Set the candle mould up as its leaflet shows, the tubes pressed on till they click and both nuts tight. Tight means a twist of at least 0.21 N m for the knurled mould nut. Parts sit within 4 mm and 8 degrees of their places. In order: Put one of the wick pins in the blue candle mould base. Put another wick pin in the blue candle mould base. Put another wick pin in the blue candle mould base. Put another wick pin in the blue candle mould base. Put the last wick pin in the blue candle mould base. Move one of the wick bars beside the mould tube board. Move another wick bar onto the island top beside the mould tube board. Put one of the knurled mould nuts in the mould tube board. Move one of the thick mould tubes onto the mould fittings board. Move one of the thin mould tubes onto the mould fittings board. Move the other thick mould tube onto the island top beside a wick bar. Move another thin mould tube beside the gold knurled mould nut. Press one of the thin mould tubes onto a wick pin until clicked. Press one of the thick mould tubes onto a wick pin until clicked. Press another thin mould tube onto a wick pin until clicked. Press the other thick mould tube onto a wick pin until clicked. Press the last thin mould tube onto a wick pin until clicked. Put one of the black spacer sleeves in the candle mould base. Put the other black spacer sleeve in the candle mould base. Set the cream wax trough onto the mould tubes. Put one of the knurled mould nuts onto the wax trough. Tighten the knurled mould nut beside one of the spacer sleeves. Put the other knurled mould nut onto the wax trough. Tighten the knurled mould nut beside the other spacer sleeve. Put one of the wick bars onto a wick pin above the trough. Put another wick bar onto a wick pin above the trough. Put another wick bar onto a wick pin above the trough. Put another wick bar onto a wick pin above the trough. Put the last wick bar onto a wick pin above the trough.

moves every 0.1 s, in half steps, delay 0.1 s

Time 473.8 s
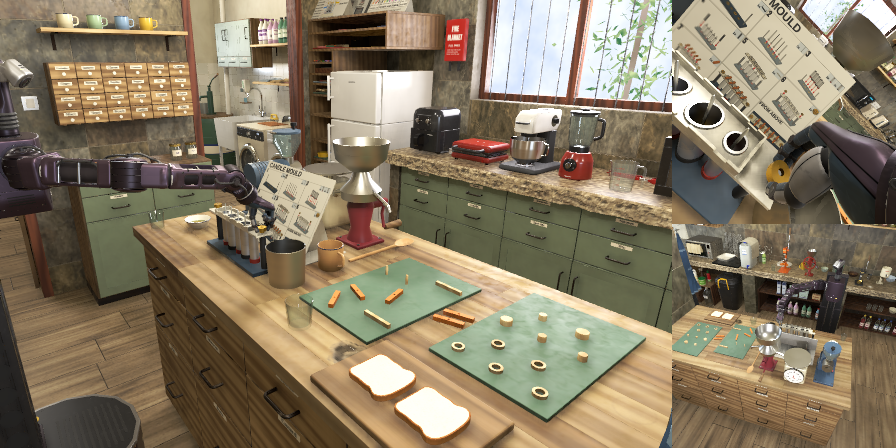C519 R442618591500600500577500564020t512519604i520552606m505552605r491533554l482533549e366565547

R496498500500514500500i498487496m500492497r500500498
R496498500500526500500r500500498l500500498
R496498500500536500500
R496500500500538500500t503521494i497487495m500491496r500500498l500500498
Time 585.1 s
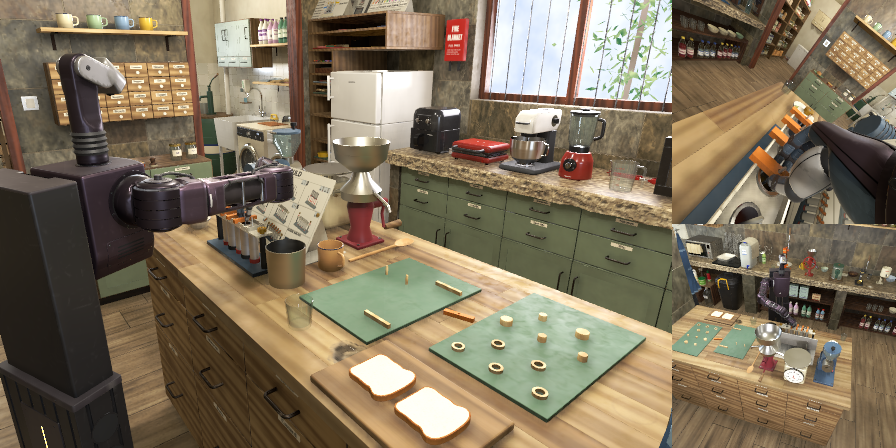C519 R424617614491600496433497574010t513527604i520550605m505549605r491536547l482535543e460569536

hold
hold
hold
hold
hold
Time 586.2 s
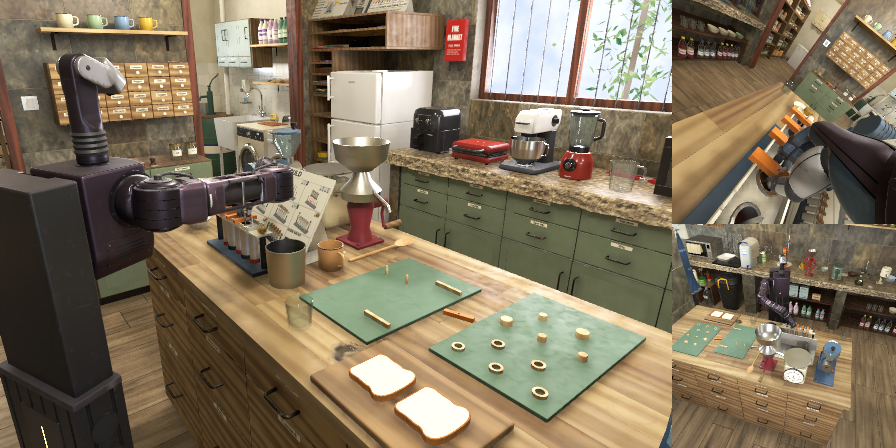C519 R424616614491600496433497574013t513525604i520552605m505551605r491536547l482535543e460569536

Rt500499500m500504500r500500501l500499502
Ri500501500r500498505l500498504
Rr500499504l500499503
hold
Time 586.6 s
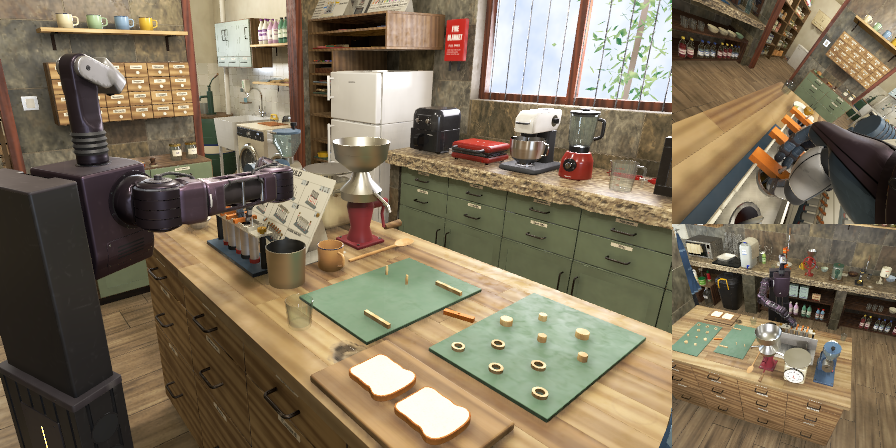C519 R424617614491600496433497574019t513523604i520555605m505555605r491535548l481534545e460569536

R497496499r501498503l501500501
R497480499r501498503l501500501
R497462499
R495442498503500497500l500500501
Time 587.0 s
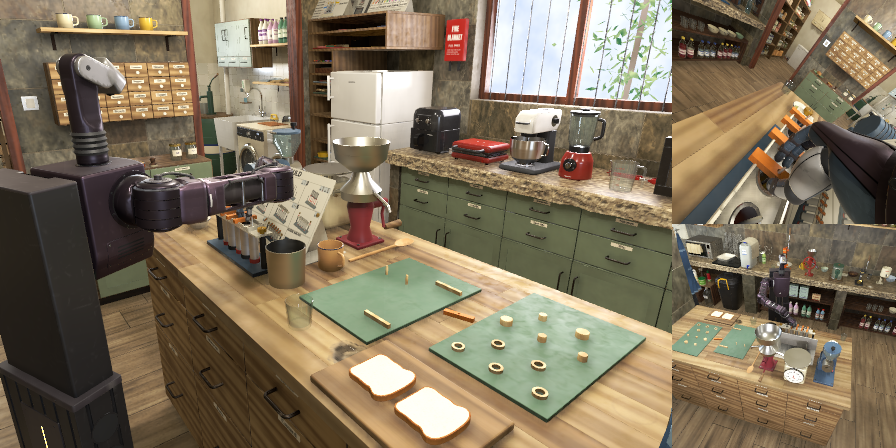C519 R425615614491600496433497574020t513523604i520555605m505556605r492533553l482533547e460568536

R495432498505500491500r500501501l500500501
R495434498505500487500r499501502l500499503
R495448498505500487500
R495468498505500491500l500500501
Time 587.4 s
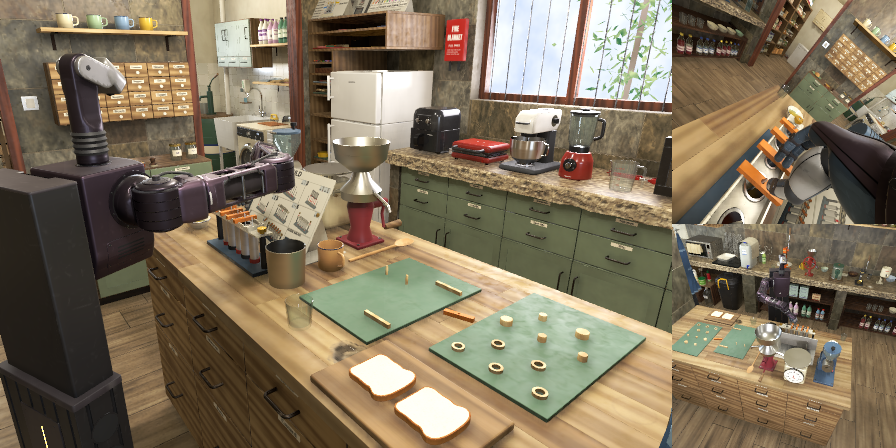C519 R424604614496600498433499574020t513523604i520555605m505556605r492533555l482533548e461561535

hold
hold
R497498499l500500501
hold
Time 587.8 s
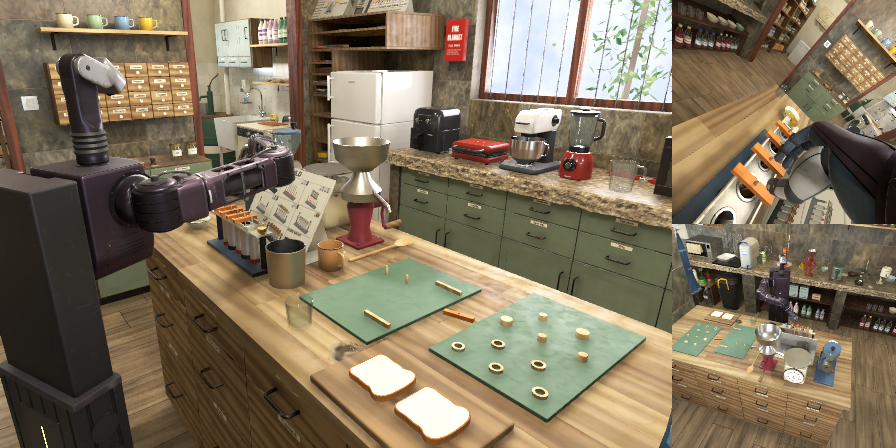C519 R424600614500600500433500574020t513523604i520555605m505556605r491534556l482533550e461558535

hold
hold
R496498500
Rl501500500
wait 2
E494500
E474499
E442498
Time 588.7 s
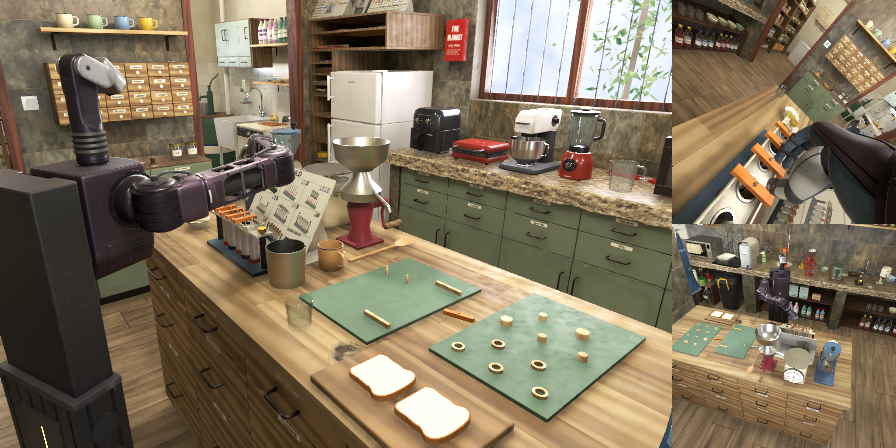C519 R424600614500600500433500574020t513523604i520555605m505556605r491534556l482533550e461558535

E409496
E387495
E384495
E399496
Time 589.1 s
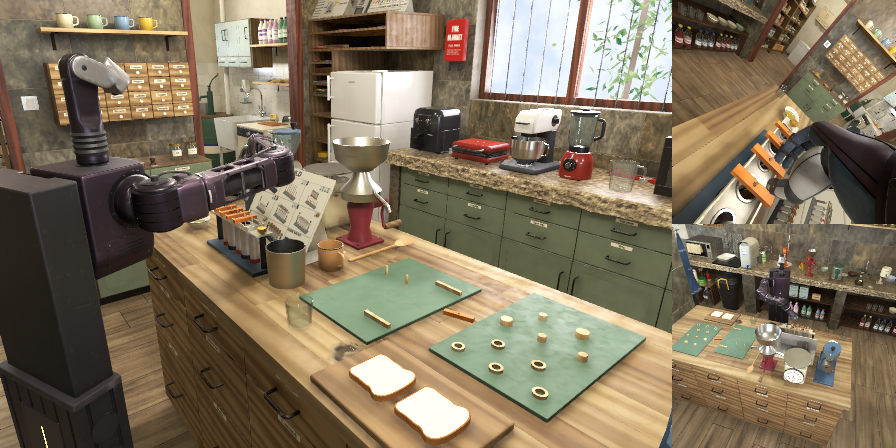C519 R424600614500600500433500574020t513523604i520555605m505556605r491534556l482533550e461558535

E431497
hold
hold
hold
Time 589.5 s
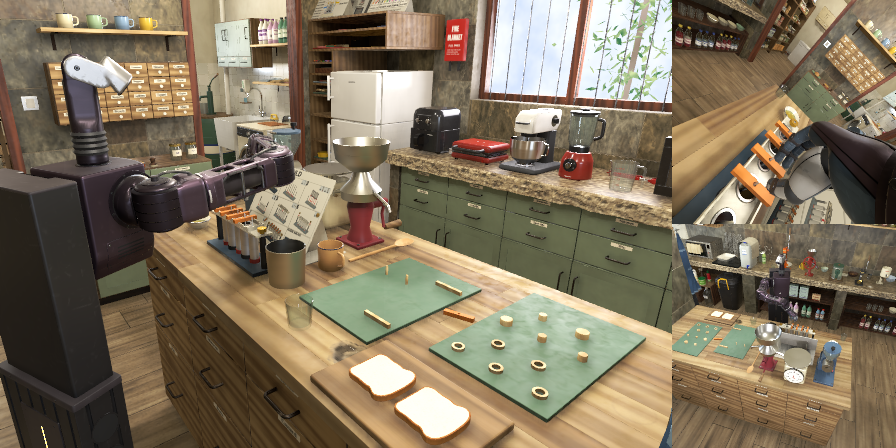C519 R424600614500600500433500574020t513523604i520555605m505556605r491534556l482533550e461558535

hold
hold
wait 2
B498497501
B495490503
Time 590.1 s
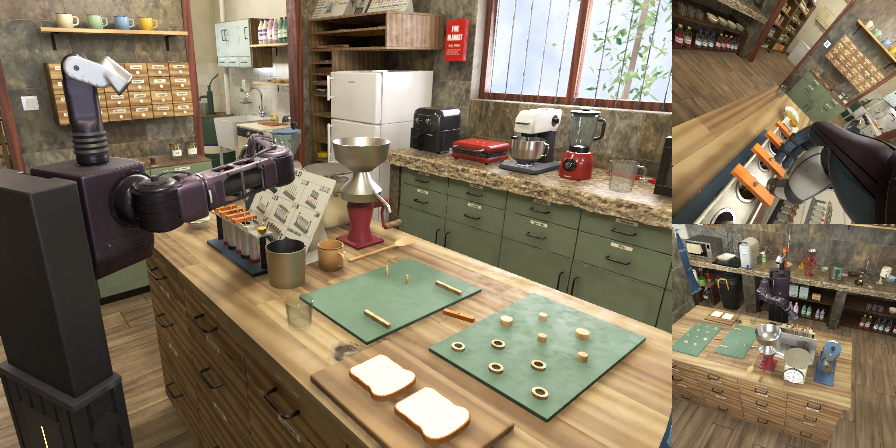C519 R424600614500600500433500574020t513523604i520555605m505556605r491534556l482533550e461558534

B490481505
B485472507
B480463509
B476456512
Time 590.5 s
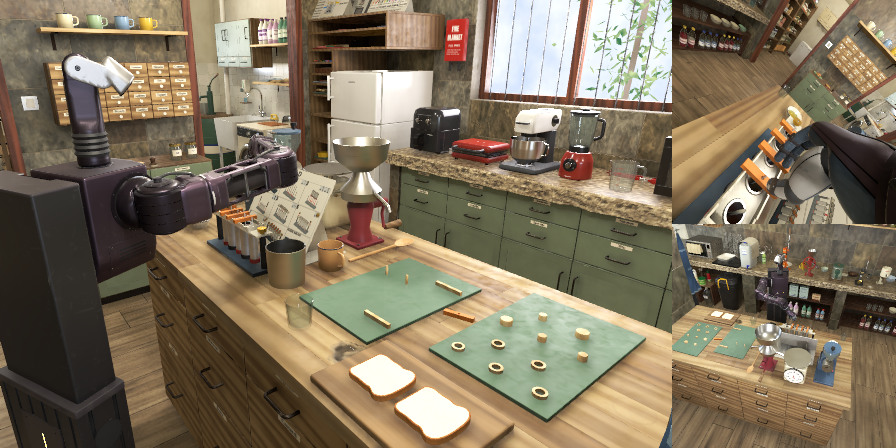C519 R426600608500600500432500573020t513523604i520555605m505556605r491534556l482533550e465558529

B474450513
B471444515
B470442515
B468439516
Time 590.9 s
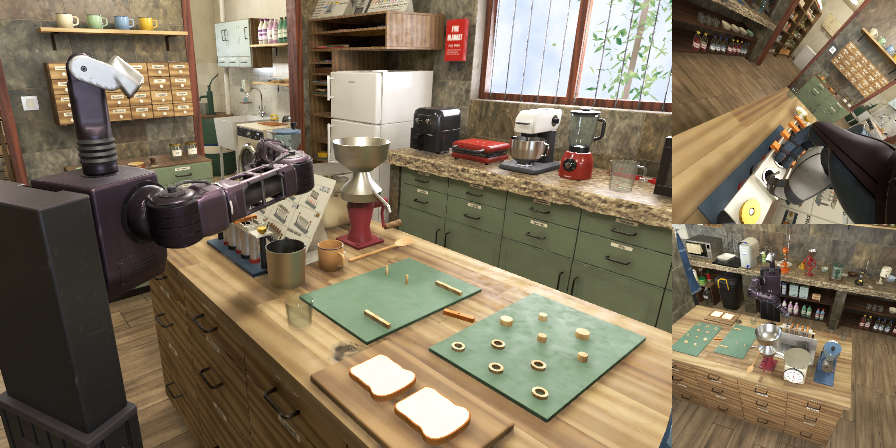C519 R436600588500600500428500570020t513523604i520555605m505556605r491534556l482533550e479558508

B468439516
B468440516
B469442515
B472446514
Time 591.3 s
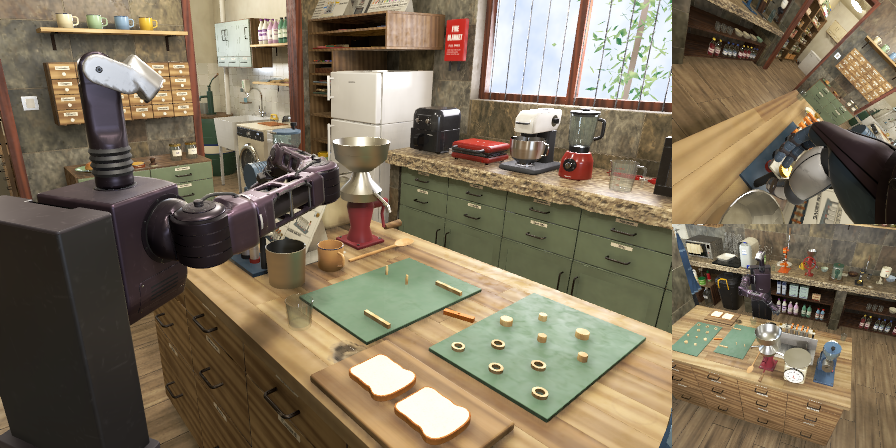C519 R446600569500600500426500567020t513523604i520555605m505556605r491534556l482533550e490558494

B475452513
B477457511
B481465509
B486474507
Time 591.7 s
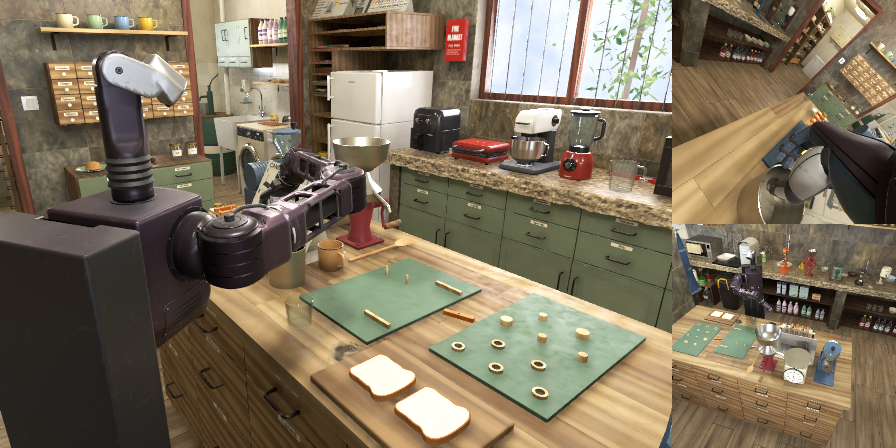C519 R456600552500600500423499564020t513523604i520555605m505556605r491534556l482533550e503558479

B491482505
hold
hold
hold
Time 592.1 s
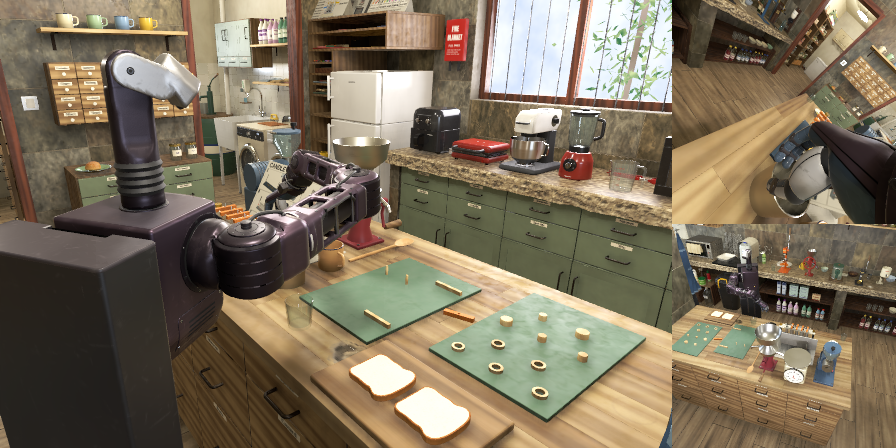C519 R460599545500600500422499563020t513523604i520555605m505556605r491534556l482533550e508558473

hold
hold
R528508488500510500500t500496500i500504500m500503500
R553520484500522500500
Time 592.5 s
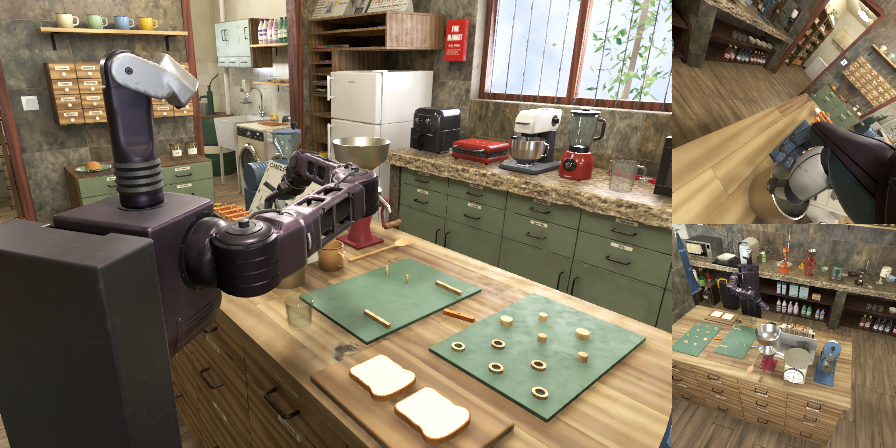C519 R459600546500600500422500563020t513523604i520555605m505556605r491534556l482533550e508558473

R585534477500532500500m500503500
R602540469500538500500
R615544466500544500500e570504432
R617544465500546500500
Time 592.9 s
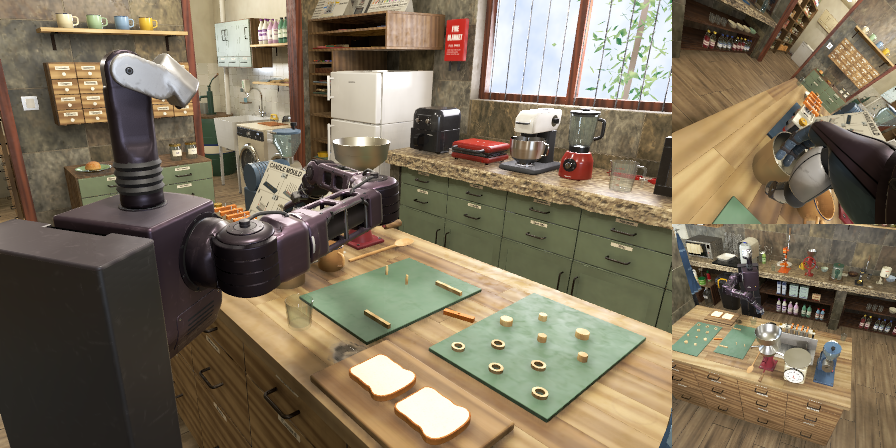C519 R474605542500600500435500576027t513519604i520559605m506559605r491534556l482533550e518560465

R617544465500546500500
R616544467500544500500
R616546467498544499500
R616546467498544499500e534512445
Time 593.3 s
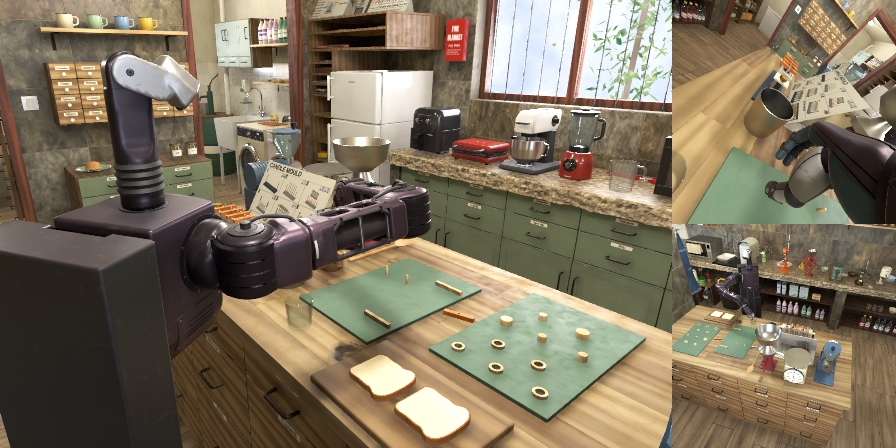C519 R497614535499600501462499592027t513519604i520559605m506559605r491534556l482533550e530562452

R619546466498546499500e530510448
R619544466501546498500e525510451
R616546467501544498500
R619546466501546498500
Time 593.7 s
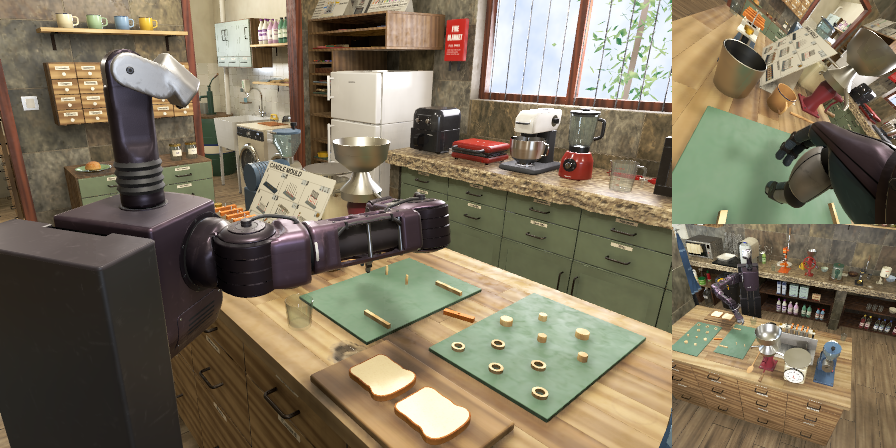C519 R521623529499600500491500600027t513519604i520559605m506559605r491534556l482533550e536564442

R619544466498546499500
R616544467498546499500
R616544467500544500500
R616544467501544498500e501516496
